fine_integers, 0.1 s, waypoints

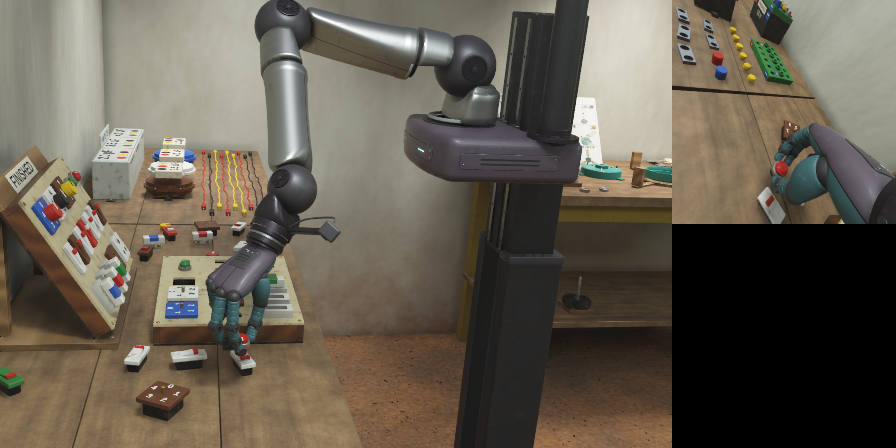R 487 351 79, 0 1 -100, 75 66 1, 19, tips 15 28 124, 24 62 126, 6 63 125, -10 40 61, -21 40 55. Base. Camera 549 1355 559, -18 -94 -28, -98 17 6
48682,35085,7884,12933,28617,101,1901,1468,2849,12424,2425,6165,12575,579,6335,12472,-976,3997,6066,-2079,3955,5518,0,0,0

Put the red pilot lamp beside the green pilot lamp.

51199,22656,10784,15737,27182,-32,362,1661,4345,12025,2241,5243,12284,579,5733,12271,-974,4093,5673,-2111,4058,5248,-4,2,7
